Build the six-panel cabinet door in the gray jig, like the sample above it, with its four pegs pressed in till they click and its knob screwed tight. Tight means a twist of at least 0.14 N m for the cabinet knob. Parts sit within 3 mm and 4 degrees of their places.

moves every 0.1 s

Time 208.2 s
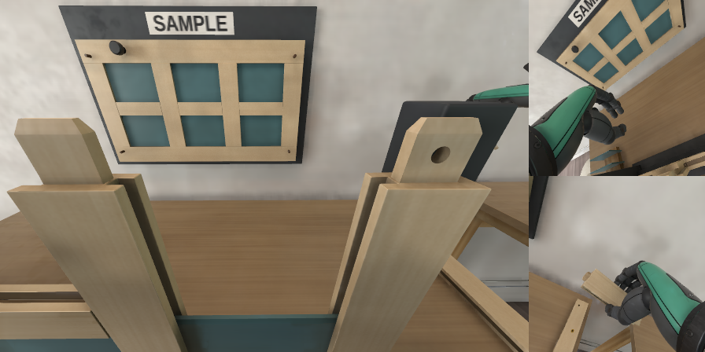C525 R615525352496592538507462592033t516522624i520570625m504570625r487569622l473567609e610558261 L423493297497600505503505400018t515470624i524437625m507437626r490460566l479461560e384513240 E500504

R514465489503502500500t499537486
R509478493502501500500
R505490497
hold
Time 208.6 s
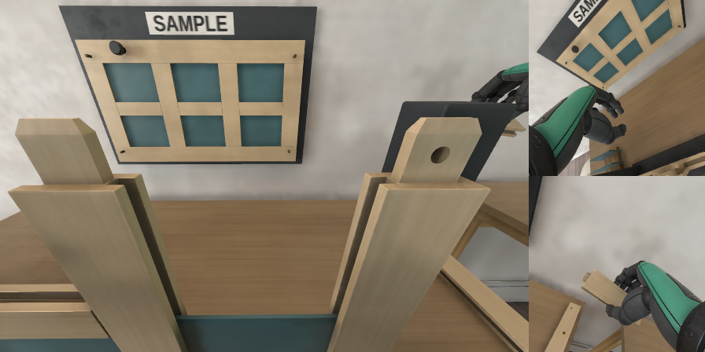C525 R618517350497592540508460591033t515522624i520570625m504570625r487570622l473567609e611552262 L423493297497600505503505400018t515470624i524437625m507437626r490460566l479461560e384513240 E500504

hold
hold
hold
B498505500
B494513500
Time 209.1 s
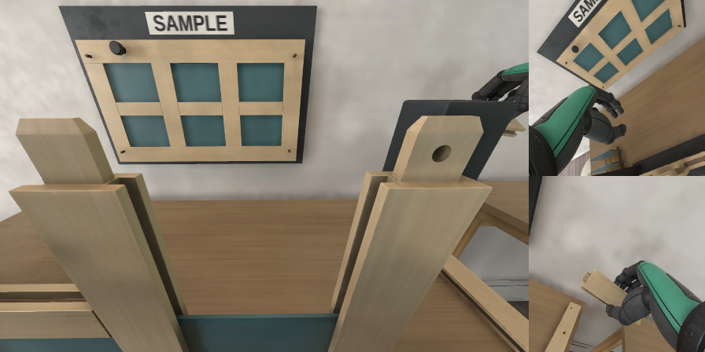C525 R618518350497592540509460591033t515522624i520570625m503570625r487570622l473567609e610552262 L423492297497600505503505400018t515470624i524437625m507437626r490460566l479461560e384513240 E500504

B490521500
B487529500
B484537500
B481543500
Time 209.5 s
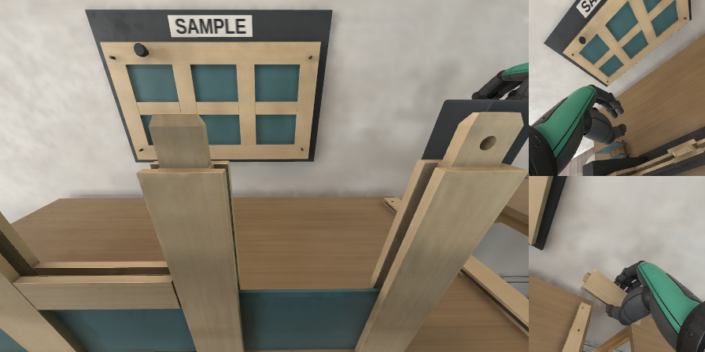C525 R618517350497592540509460591033t515522624i520570625m503570625r487570622l473567609e613552263 L423492297497600505503505400018t515470624i524437625m507437626r490460566l479461560e386513241 E500504

B479547500
B478549500
B477550501
B477550501
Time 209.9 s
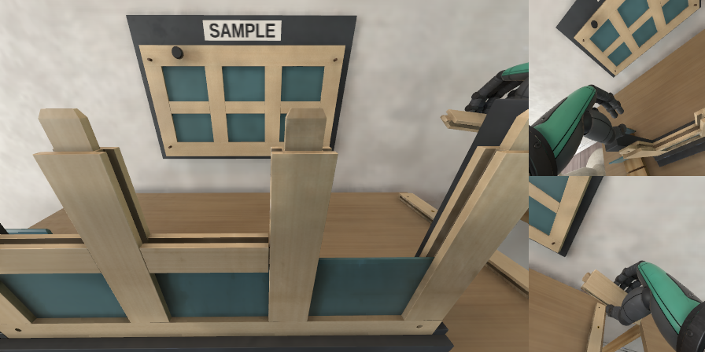C525 R618517350497592540508460591033t515522624i520570625m504570625r487570622l473567609e613552263 L422492297497600505503505400018t515470624i524437625m507437626r490460566l479461560e387513241 E500504

B479548500
B481544500
B483538500
B486531500
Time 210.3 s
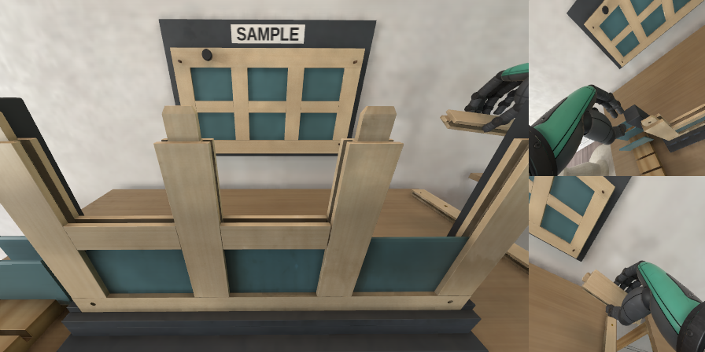C525 R618517350497592540508460591033t515522624i520570625m504570625r487570622l473567609e613552263 L422493297497600505503505400018t515470624i524437625m507437626r490460566l479461560e386513241 E500504

B490523500
B494514500
hold
hold
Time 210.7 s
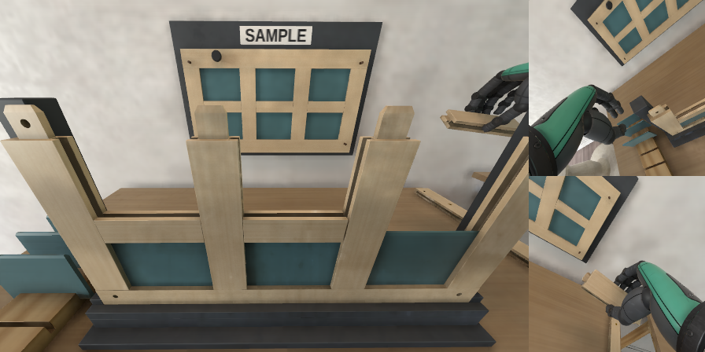C525 R618517350497591540508460591033t515522624i520570625m503570625r487570622l473567609e611552262 L422493297497600505503505400018t515470624i524437625m507437626r490460566l479461560e385513240 E500504

hold
hold
hold
R499498499
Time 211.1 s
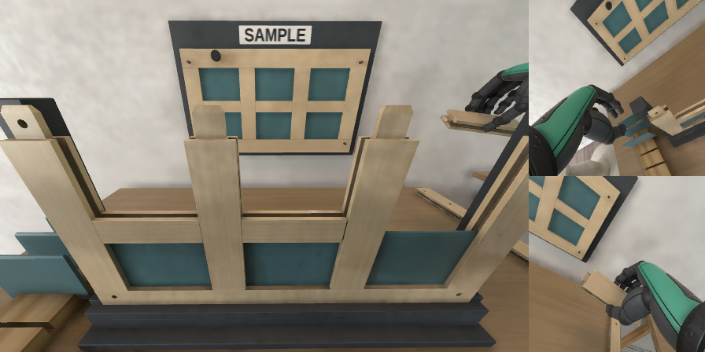C525 R618517350497592540508460591033t515522624i520570625m503570625r487570622l473567609e611552262 L422493297497600505503505400018t515470624i524437625m507437626r490460566l479461560e384513240 E500504

Rt499537486i500479494r500492497
hold
hold
hold
hold
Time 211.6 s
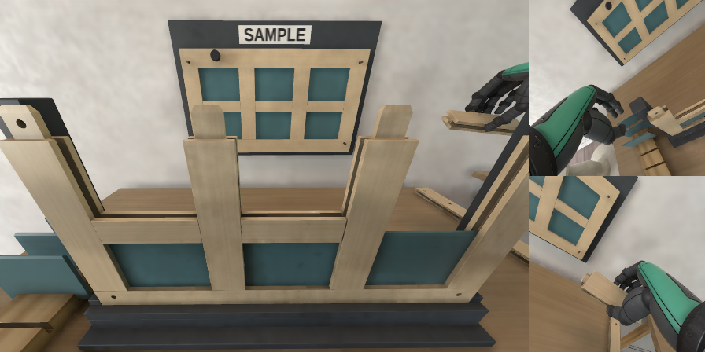C525 R618517350497592540508460591033t513522624i521569625m503570625r487570621l473567609e611552262 L422493297497600505503505400018t515470624i524437625m507437626r490460566l479461560e384513240 E500504

R500496499 L500496499
R500491498e499492498 L500492498e500493498
R500486498501500500500e498486496 L500488497501500500500e499488497
R500481497e498482495 L500483496e499485496
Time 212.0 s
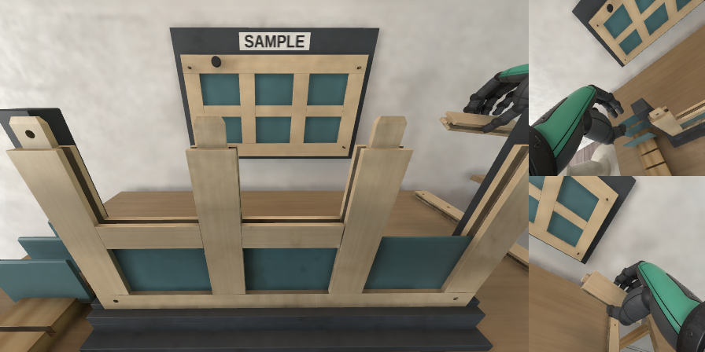C524 R618517351497591541508460591033t513522624i521569625m503570625r487570621l473567609e610552263 L423493299497600505503506400018t515470624i524437625m507437626r490460566l479461560e384514241 E500504

R500481497e497479495 L500482497e501482497
R500479499e496476495 L500479499e502480499
R500475500e496472495 L500475500e503477500
R499474499t502537487i500480494r501492498e496471496 L500474500e504477500
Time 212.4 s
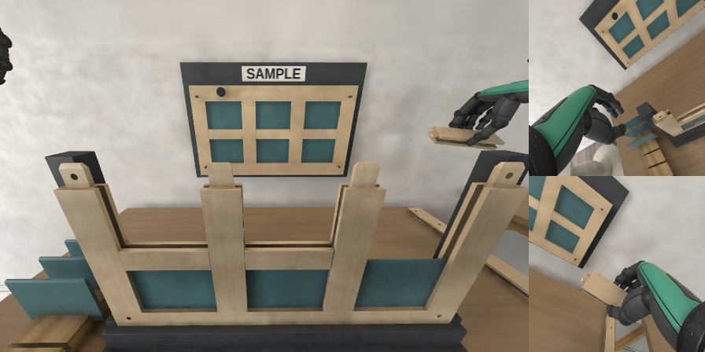C521 R618519357497591541508459591033t513522624i521569625m503570625r487570621l473567609e609553268 L423495304497600506503506400018t515470624i524437625m507437626r490460566l479461560e385517247 E500504

R499476499e496474495 L500477499e502479498
R500479500e497477494 L500481499e500481497
R500481500e497477494 L499481500e500481496
R500480500e497477494 L499480500e501480496
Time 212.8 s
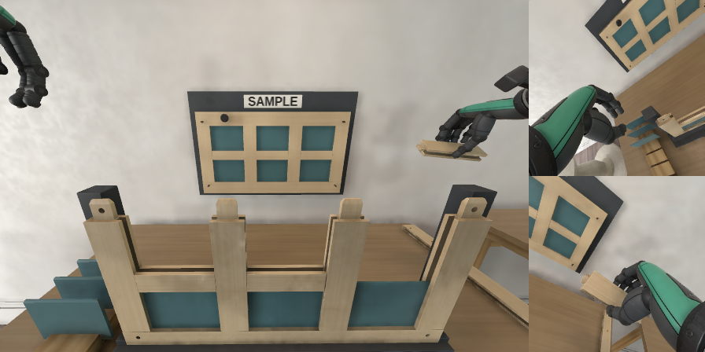C518 R618522364497591541508460591033t513521624i522569625m504570625r487570621l473567609e607554272 L422498311497600506503506400018t515470624i524437625m507437626r490460566l479461560e386520252 E500504

R500480500501500500500e497478495 L500481500501500500500e501481496
R500482500e497479495 L500482500e501482497
R500481500e497477495 L500480500e502480497
R500480500e497476496 L500480500e502479497
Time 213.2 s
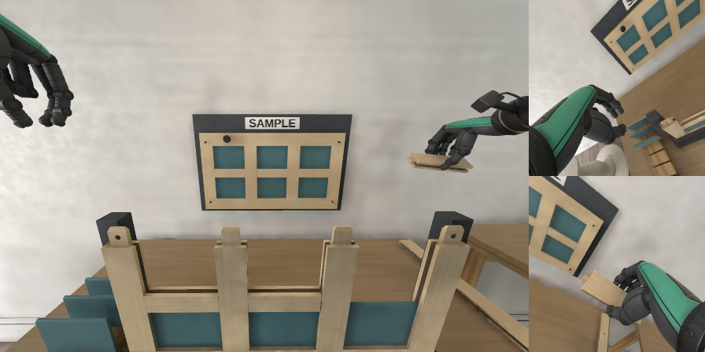C515 R618525370497591541508459591033t513521624i522569625m504570625r487570621l473567609e606555276 L422501317497600506503506400018t515470624i524437625m507437626r490460566l479461560e387522257 E500504

R500480499e496477496 L500481500e502481498
R500479500e496475496 L500480500e502479498
R499478500e496473496 L500478500e502477497
R499478500t503538486i499481494m501490497e496473496 L500478500e503477498
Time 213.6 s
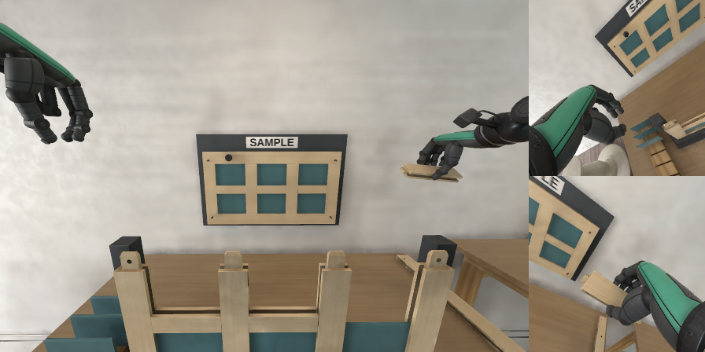C512 R618527376497591541508459591033t513521624i522569625m504570625r487570621l473567609e604556280 L422503322497600506503506400018t515470624i524437625m507437626r490460566l479461560e388525261 E500504

R500477500e497473496 L500478500e503478498
R500479500e497475497 L500480500e503479498
R500481500e497477497 L500481500e502481499
R500481500e497476497 L500480501500500500500e503479499
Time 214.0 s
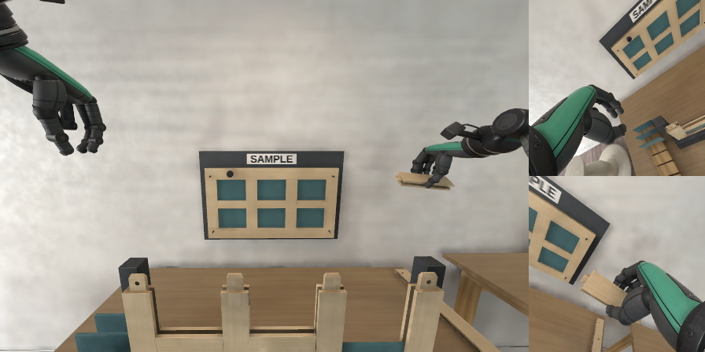C510 R617529381497591541508459591033t514521624i521569625m504570625r487570621l473567609e602555284 L422505327497600506503506400018t515470624i524437625m507437626r490460566l479461560e389527265 E500504

R500479500e497474497 L500479501e503478498
R500479500e497474497 L500479500e503479499
R500479500499500500500e497474498 L499479500e502479499
R500480500e497475498 L500480500e503480500
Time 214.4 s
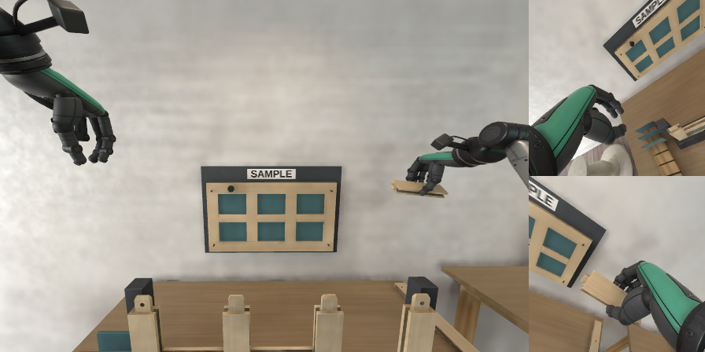C508 R618531385496591541508460591033t514521624i521569625m504570625r487570621l473567609e601555287 L422506332497600506503506400018t515470624i524437625m507437626r490460566l479461560e390528269 E500504

R499481501e497478498 L500481500499500500500e503481501
R500481501e497479498 L500481501e502481500
R500481500e497478498 L500481501e502481500
R500479500e498477498 L500480500e502481501
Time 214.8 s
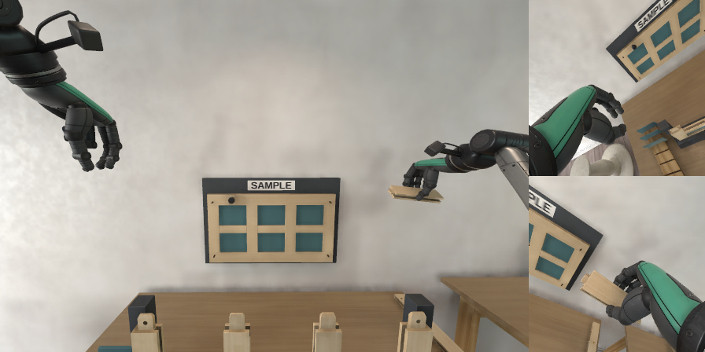C507 R617532389496591540508460591033t514521624i521569625m504570625r487570621l473567609e600555289 L422508335497600505503505400018t515470624i524437625m507437626r490460566l479461560e391529272 E500504

R500479500e498477498 L500479500e502481501
R500480500t504538486m500490497r501492497e497477499 L500480500e503481502
R500481500e498478499 L500481501e502482502
R500484500e499481498 L500484501e500484500
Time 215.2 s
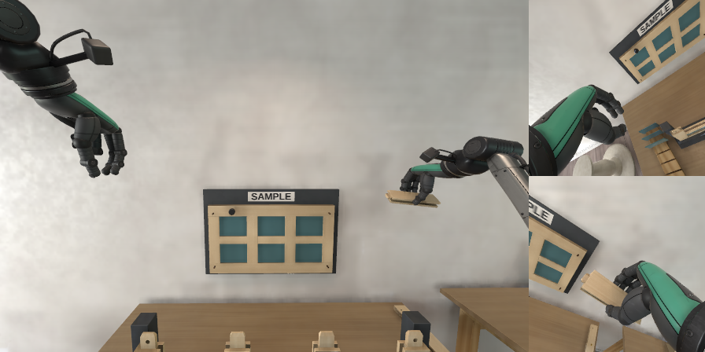C505 R617533391496591540508460591033t515521624i521569625m504569625r487569621l473567609e599555291 L422509338497600505503505400018t515470624i524437625m507437626r490460566l479461560e392531276 E500504

R500487500e499485498 L500487500e499486499
R500491500e499490500 L499491500e500490500
R500495500 L499495500e500496500
hold
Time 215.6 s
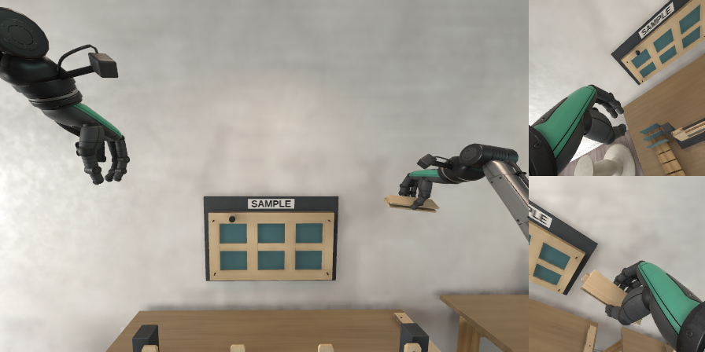C505 R617536393497591540508460591033t515521624i521569625m504569625r487569621l473567609e598557292 L422511339497600505503505400018t515470624i524437625m507437626r490460566l479461560e392533276 E500504

hold
R500498500
hold
hold
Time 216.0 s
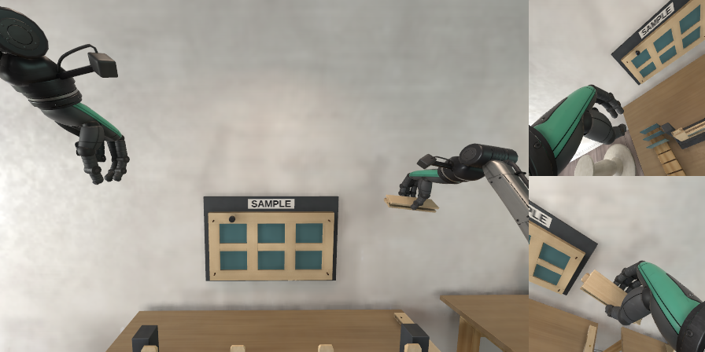C505 R617536393496591540508460591033t515521624i521569625m504569625r487569621l473567609e598556291 L422511339497600505503505400018t515470624i524437625m507437626r490460566l479461560e392533276 E500504

R492506492503500500500
R484514484507500499500
R477523477511500499500t502538486r500494498
R471529472514499499500
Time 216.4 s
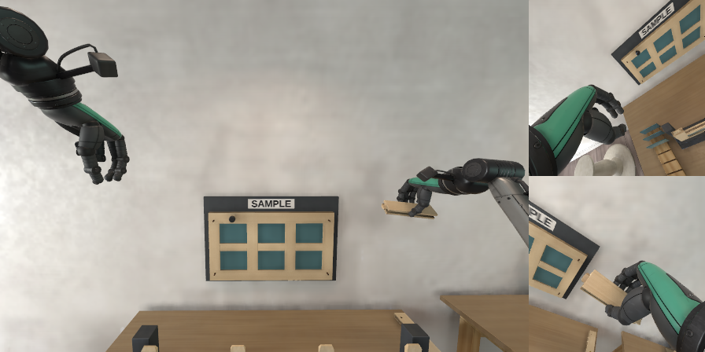C505 R611541387498587549507451587033t515521624i521569625m504569625r487569621l473567609e602572286 L422511339497600505503505400018t515470624i524437625m507437626r490460566l479461560e392533276 E500504

R468532469515499499500e503565462
R467531469515499500500
R467531470515499500500
R467532470515499499500
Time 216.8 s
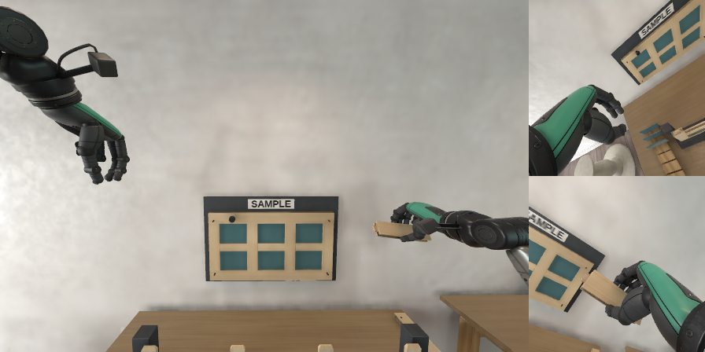C505 R597555375499573569505432573033t515521624i521569625m504569625r487569621l473567609e601599268 L422511339497600505503505400018t515470624i524437625m507437626r490460566l479461560e392533276 E500504

R468533470515499499500
R468532471515500499500
R468532471516500499500
R468532471516499499500 L500499500
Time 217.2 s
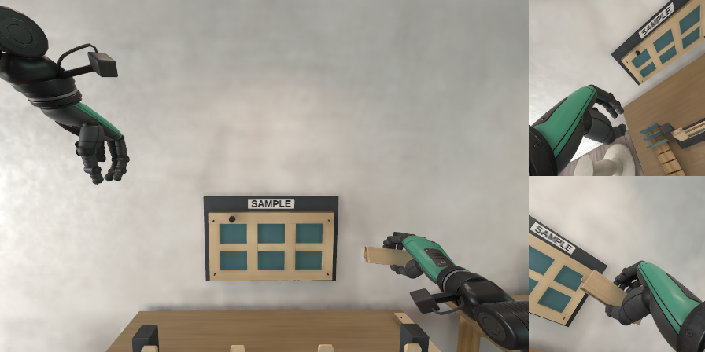C505 R583568363499555584504416555033t515521624i521569625m504569625r487569621l473567609e588618246 L422511339497600505503505400018t515470624i524437625m507437626r490460566l479461560e392533276 E500504

R468532471515499499500
R469532471515500499500
R469533471516500499500t501538486
R469532472516500499500
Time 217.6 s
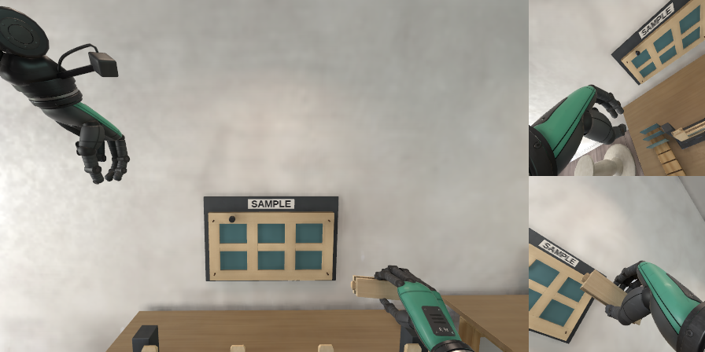C505 R569581350499534594502406534033t515521624i521569625m504569625r487569621l473567609e571625222 L422511339497600505503505400018t515470624i524437625m507437626r490460566l479461560e392533277 E500504

R471530475514500499500
R475529478512499499500
R482528485509499499500
R489525491505500499500
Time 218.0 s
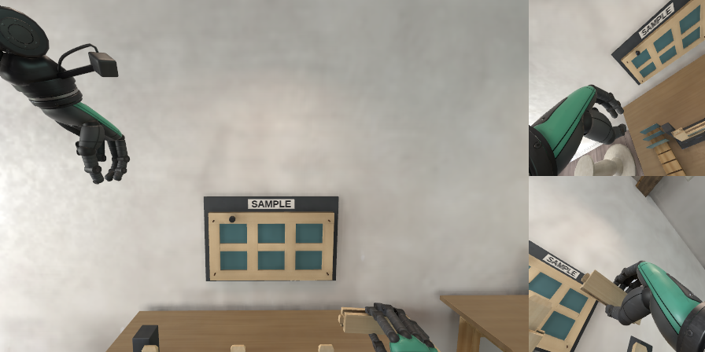C505 R559593341499516599500401516033t515521624i521569625m504569625r487569621l473567609e563623207 L422511339497600505503505400018t515470624i524437625m507437626r490460566l479461560e392533277 E500504

R495518496
R498511499
R500505500500499500500
R500502500
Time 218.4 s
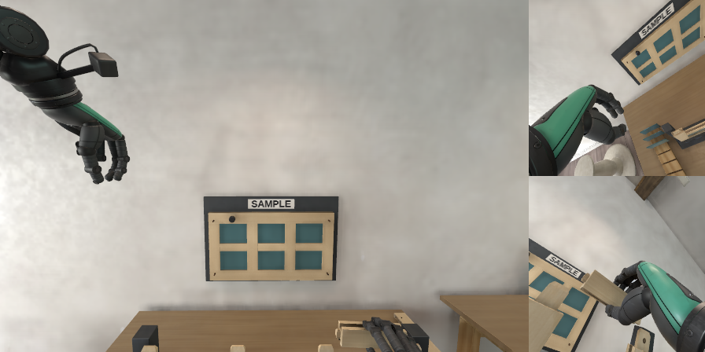C505 R557599340499514599499401514033t515521624i521569625m504569625r487569621l473567609e562622206 L422511339497600505503505400018t515470624i524437625m507437626r490460566l479461560e392533276 E500504

hold
R500500500
hold
hold
E500508
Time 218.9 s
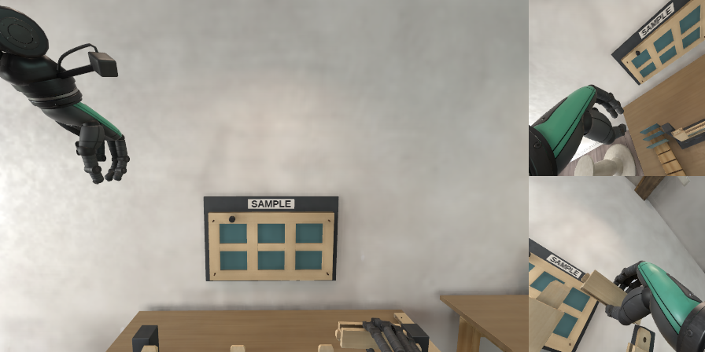C505 R557599340499515599499401515033t515521624i521569625m504569625r487569621l473567609e563622206 L422511339497600505503505400018t515470624i524437625m507437626r490460566l479461560e392533276 E500504

E500531
E500561
E500582
E500583
